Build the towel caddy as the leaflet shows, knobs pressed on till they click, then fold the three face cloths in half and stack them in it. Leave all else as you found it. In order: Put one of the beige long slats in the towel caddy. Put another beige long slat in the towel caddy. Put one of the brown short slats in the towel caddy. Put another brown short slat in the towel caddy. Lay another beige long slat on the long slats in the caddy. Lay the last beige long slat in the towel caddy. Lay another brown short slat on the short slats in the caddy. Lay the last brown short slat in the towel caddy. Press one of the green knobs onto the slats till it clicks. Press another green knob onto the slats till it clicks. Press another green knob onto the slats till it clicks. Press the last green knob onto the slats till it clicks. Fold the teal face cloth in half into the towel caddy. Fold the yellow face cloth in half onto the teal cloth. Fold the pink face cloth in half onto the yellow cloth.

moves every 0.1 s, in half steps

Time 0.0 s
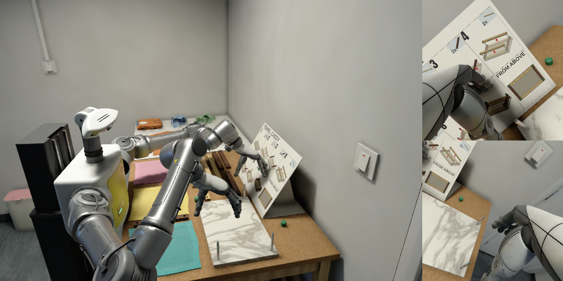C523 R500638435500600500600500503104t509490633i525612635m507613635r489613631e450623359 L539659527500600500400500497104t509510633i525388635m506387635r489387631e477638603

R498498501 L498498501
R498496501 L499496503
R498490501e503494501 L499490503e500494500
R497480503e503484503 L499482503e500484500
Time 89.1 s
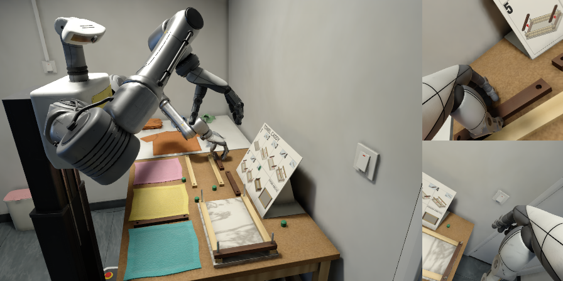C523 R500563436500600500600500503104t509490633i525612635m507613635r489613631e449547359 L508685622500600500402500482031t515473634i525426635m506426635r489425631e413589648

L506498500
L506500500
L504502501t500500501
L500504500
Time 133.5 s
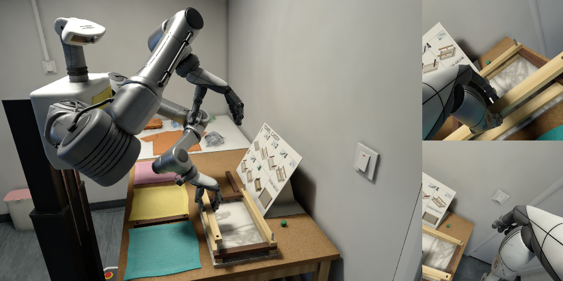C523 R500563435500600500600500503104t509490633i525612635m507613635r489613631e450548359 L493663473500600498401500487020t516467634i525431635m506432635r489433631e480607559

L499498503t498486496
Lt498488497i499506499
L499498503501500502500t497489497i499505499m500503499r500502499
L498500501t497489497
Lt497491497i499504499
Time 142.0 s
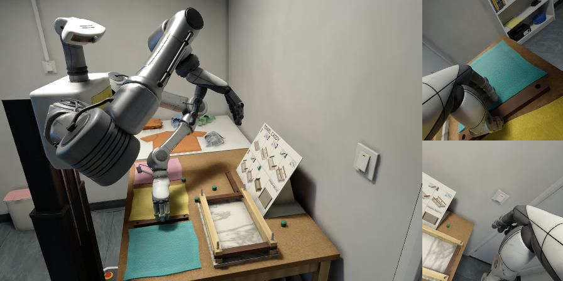C523 R500563435500600500600500503104t509490633i525612635m507613635r489613631e449547359 L444682490500600499483500599030t515472634i525426636m506426636r489426631e477600588

hold
hold
L499504503
L498510501
L496516501
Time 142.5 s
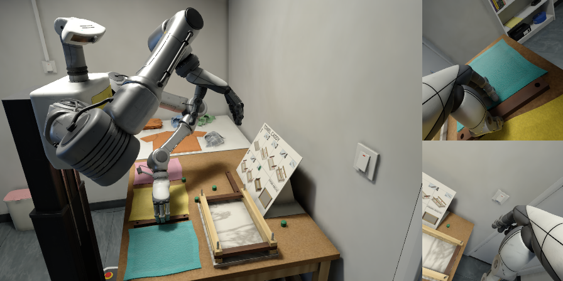C523 R500563435500600500600500503104t509490633i525612635m507613635r489613631e449547359 L444683490500600500483500599030t515472634i525426636m506426636r489426631e477601588

L496516501
L499514503
L498512501502500499500
hold
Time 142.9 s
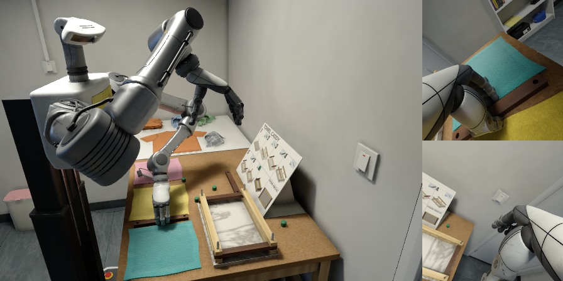C523 R500563435500600500600500503104t509490633i525612635m507613635r489613631e449547359 L443686490500600500483500599030t515472634i525426636m506426636r489426631e475604588

L496502501
L499500503
hold
Lt501497500i500502500m500502500r500502500
Lt501495500i500506500m500506500r500505500
Lt501491498i499505499m500503499r500506500
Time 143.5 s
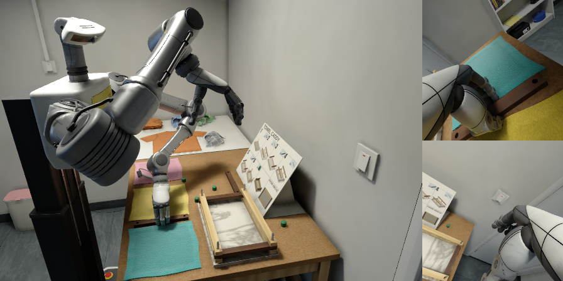C523 R500563435500600500600500503104t509490633i525612635m507613635r489613631e449547359 L443686490500600500483500599026t515470634i525428636m506429636r489428631e475604588

Lt500499500i500502500m500501500r500501500
Lt500496499i500503499m500502499r500502500
Lt501487497i499508498m500505499
Lt502477492i498514495m500508497r500503499
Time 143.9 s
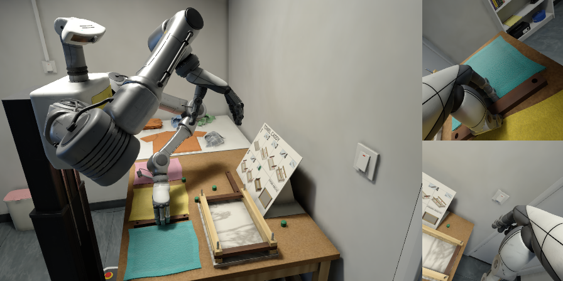C523 R500563435500600500600500503104t509490633i525612635m507613635r489613631e449547359 L443687490500600500483500599021t516468634i525431635m506431635r489431631e475604588

Lt503473490i498516495m500508497r500504499
Lt502476492i499514496
L498496501t502479493i499512496m500506498r500503499
L498490501t502481494i499512497
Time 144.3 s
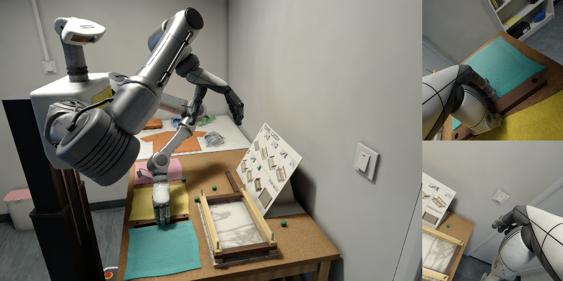C523 R500563435500600500600500503104t509490633i525612635m507613635r489613631e449547359 L443686490500600500483500599019t516467634i525432635m507432635r489432631e476604588

L498482501t501484495i499510497
L499472503t501486496i499508498m500505499r500502500
L499464503t501489497i499507498m500504499r500501500e515468499
L500454500t501490497i499506498e520460495
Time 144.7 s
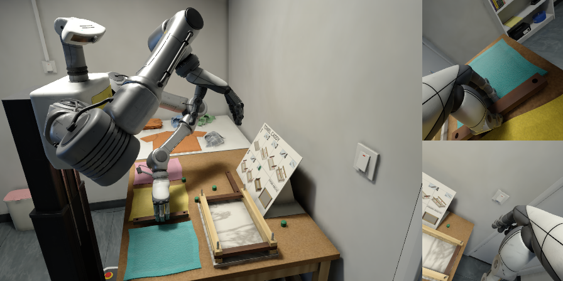C523 R500563435500600500600500503104t509490633i525612635m507613635r489613631e449547359 L443681490500600500483500599020t516467634i525432636m507432636r489432632e477600588

L505446496t501492498i499505499m499503499e521454493
L520444484t501493499i499504499m499502499e524446485
L535448473498502501500e528434477
L550454461t501493498m500502499
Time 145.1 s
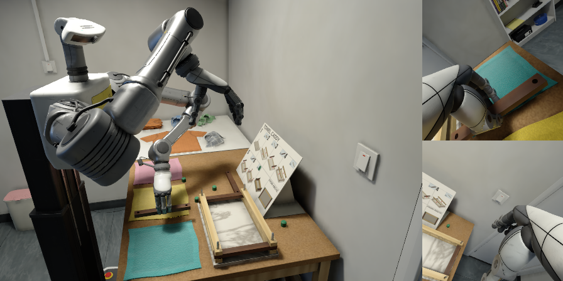C523 R500563435500600500600500503104t509490633i525612635m507613635r489613631e449548359 L448671487500600500484500599021t515468635i525431636m506432635r489432632e482590585

L561458455498502501500t501494498i500503499
L566460452498502501500t500495499
L568464451498502501500t500494499
L568468451498502501500t501489497i499505498m500503499
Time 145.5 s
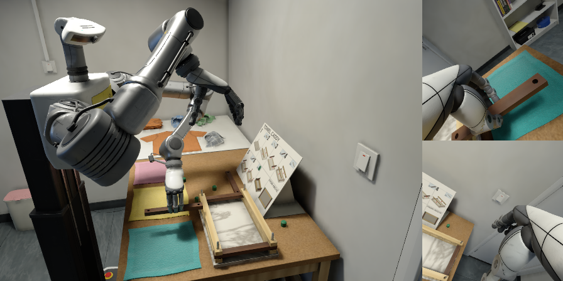C523 R500563435500600500600500503104t509490633i525612635m507613635r489613631e449547359 L461663477499600499485501599021t515469634i525432635m506432635r489432631e487576577

L568470451t501488497i499506499
L569474448t501490497i499505499e513446447
L569476448t501489497i500506498e511450445
L571478450t501490497i500506498e506454445
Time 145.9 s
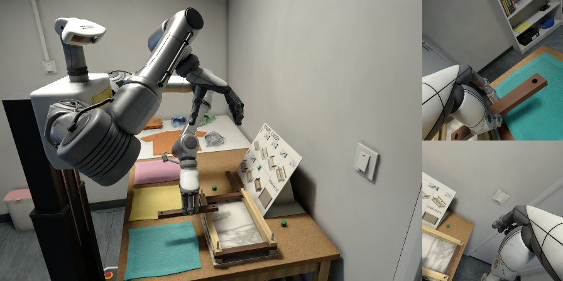C523 R500563435500600500600500503104t509490633i525612635m507613635r489613631e450548359 L475658466498600499486501599020t516468634i525432636m506432635r489432631e490565566

L572480451t500491498i500505499e504458446
L573484453t501490498i499506499e502460438
L573486455t501489497
L576490458t501489497
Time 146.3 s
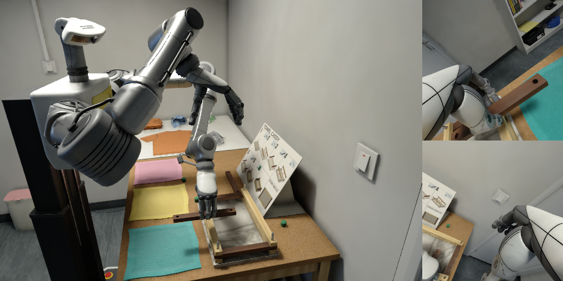C523 R500563435500600500600500503104t509490633i525612635m507613635r489613631e450547359 L491655455498600499486501599020t516468634i525432636m506432635r489432631e490555554

L577496460t500492498i499505499
L578498462t500493499i500504499m500502500
L574496463t500494499
L567496466t500495499i500503499
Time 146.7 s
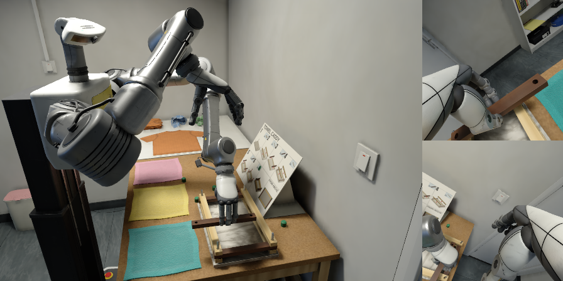C523 R500563435500600500600500503104t509490633i525612635m507613635r489613631e450547359 L507655447498600499486501599021t515468635i525432636m506431636r489432631e488549538

L558498471t500496499i500502499m500501499
L549498476t500496499
L542500481t500496499
L531508485t500497499r500501500
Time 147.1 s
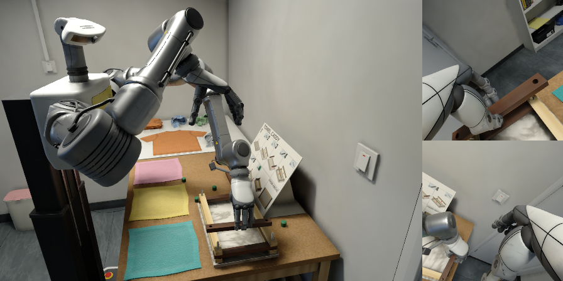C523 R500563435500600500600500503104t509490633i525612635m507613635r489613631e450547359 L518655441498600499486501599021t515469635i525432635m506431635r489432631e484548524

L524514489t500495499
L515520495t500493499
L509524497t501490498i499504499m500502500
L502522499t501490498
